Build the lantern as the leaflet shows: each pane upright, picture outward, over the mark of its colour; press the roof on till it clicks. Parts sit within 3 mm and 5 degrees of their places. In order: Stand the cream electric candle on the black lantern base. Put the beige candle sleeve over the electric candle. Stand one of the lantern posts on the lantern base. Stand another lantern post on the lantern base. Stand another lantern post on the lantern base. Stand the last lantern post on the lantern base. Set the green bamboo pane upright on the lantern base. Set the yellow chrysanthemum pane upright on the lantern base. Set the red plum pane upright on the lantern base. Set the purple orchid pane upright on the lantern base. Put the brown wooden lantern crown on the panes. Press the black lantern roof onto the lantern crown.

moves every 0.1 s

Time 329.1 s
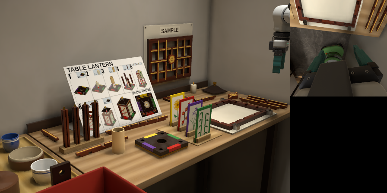C516 R643569588500600500551500586094e725528575

hold
R500498500
R500493500e500493500
R500485500e500485500
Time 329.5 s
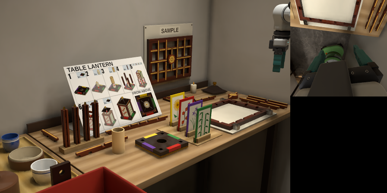C516 R643566588500600500551500586094e725527575

R500478500e500479500
R500474500e500476500
R500474500e500476500
R500476500e500477500
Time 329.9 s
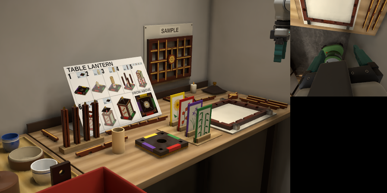C516 R643557588500600500551500586094e725518575

R500478500e500479500
R500480500e500480500
R500482499e500482500
R500483499e500483500
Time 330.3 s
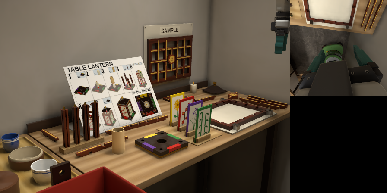C516 R643548588500600500551500586094e725509575

R500483500e500483500
R500483500e500483500
R500484500e500484500
R500485500e500485500
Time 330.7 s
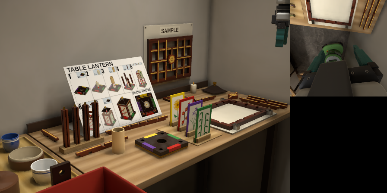C516 R643541588500600500551500586094e725502575

R500484500e501485500
R500485500e501484500
R500489500e501487500
hold
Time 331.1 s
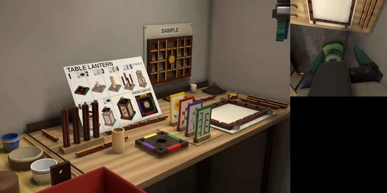C516 R643535589500600500551500586094e725496575

hold
hold
hold
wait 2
B502500500
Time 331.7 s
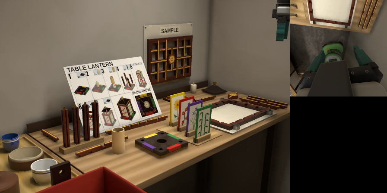C516 R643536589500600500551500586094e725495575

B505500500
R500500500 B510500500
B516499500
B521499500
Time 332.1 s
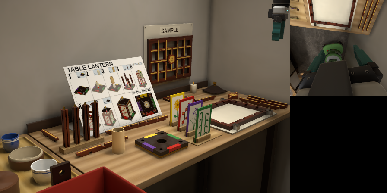C516 R638536591500600500551500586094e722495577

B524499500
B528499500
B532499500
B535499500
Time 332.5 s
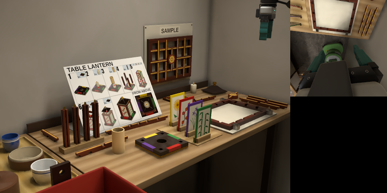C516 R629536598500600500551500586094e711495584

B538499500
B540499500
B541499500
B542498500
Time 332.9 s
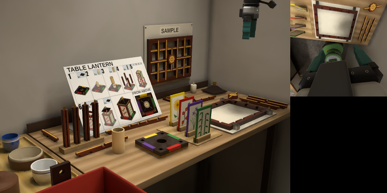C516 R612536608500600500551500586094e697495594

B542498499
B542499499
B541499500
B539499500
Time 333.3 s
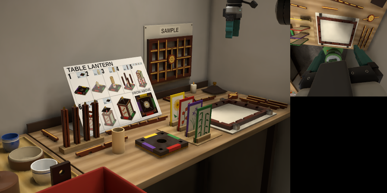C516 R598536617500600500551500586094e681495604

B537499500
B534499500
B531499500
B527499500
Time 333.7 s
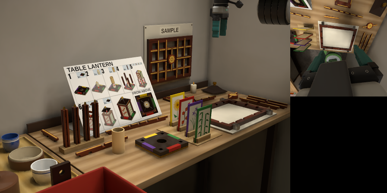C516 R584536626500600500551500586094e668495612

B523499500
B519499500
B514499500
B509500500
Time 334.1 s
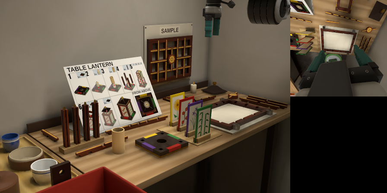C516 R578536630500600500551500586094e661495617

hold
hold
hold
hold
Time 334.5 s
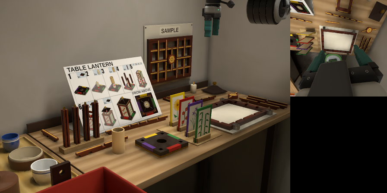C516 R578536631500600500551500586094e660495617

R499508511501501502496e503495497
R498518524502503503487e504498497
R497528537504505505500e503515499
R496536546505506507478e502531501
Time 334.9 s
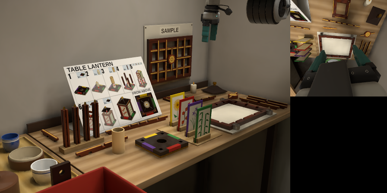C516 R577544642495600504556500583084e661497617

R496540552505506508500
R496541554506506508484
R495541555506506508500e495533501
R495542554507506507500
